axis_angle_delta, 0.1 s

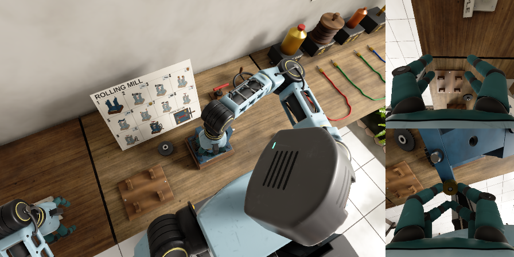R 264 11 233, -9 2 -100, -32 -95 1, 20, tips 19 -17 131, 19 19 132, -19 6 127, -19 -4 127. L 268 534 200, 0 0 -100, 100 1 0, 61, tips 19 39 131, 19 -39 131, -19 -39 131, -19 39 131. Base. Camera 104 183 915, 35 -21 -91, -44 -90 4

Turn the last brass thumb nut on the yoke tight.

right position: 0.1 0.2 0.1; rotation: -0.01 -0.04 -1.00 12.5; gripper: 0.5; thumb: 0.0 3.0 -1.6; index: 0.0 -4.3 -2.8; middle: 0.0 -2.7 -2.0; ring: 0.0 2.7 -2.0
left position: -0.1 0.0 0.0; rotation: 0.14 -0.99 0.07 0.1; gripper: 6.2; thumb: 0.0 0.0 0.0; index: 0.0 0.0 0.0; middle: 0.0 0.0 -0.1; ring: 0.0 0.0 0.0
base: 0.0 0.0 0.0
